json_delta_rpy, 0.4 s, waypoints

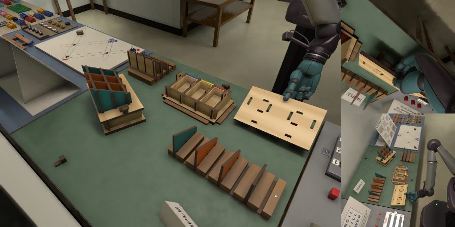R 490 53 857, 98 0 -19, -19 0 -98, 4, tips 16 43 123, 24 63 125, 7 62 124, -10 42 56, -22 42 51. Base. Camera 1086 105 1277, -55 -47 -69, -63 77 -2

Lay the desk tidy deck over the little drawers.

{"arm": {"position": {"x": 13.1, "y": -87.7, "z": 74.3}, "rotation": {"roll": 0.0, "pitch": -5.4, "yaw": 0.3}, "grip": 0.00, "thumb": {"thumb_x": 1.4, "thumb_y": 16.8, "thumb_z": -7.5}, "index": {"index_x": -1.2, "index_y": -8.1, "index_z": -2.4}, "middle": {"middle_x": -0.7, "middle_y": -9.1, "middle_z": -3.8}, "ring": {"ring_x": 0.0, "ring_y": 1.0, "ring_z": -0.5}, "little": {"little_x": 0.3, "little_y": 0.4, "little_z": 0.2}}, "base": {"forward": 0.0, "left": -0.1, "turn_left": 0.0}}
